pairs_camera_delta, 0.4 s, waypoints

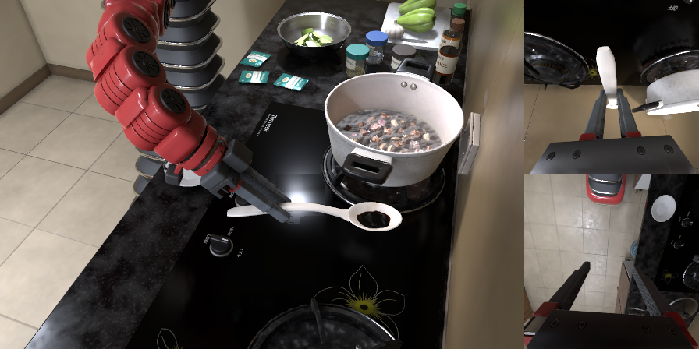R -459 -210 647, 4 71 70, 94 21 -27, 80. L 30 51 687, 73 54 41, 12 -70 70, 18. Camera 665, -4 -71 -70

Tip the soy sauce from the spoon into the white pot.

R: position x=+0 y=-1 z=+0 rotation rx=-0.1 ry=+0.0 rz=+0.0 | L: position x=-4 y=-52 z=-41 rotation rx=+0.0 ry=+1.9 rz=+1.3 grip=-17
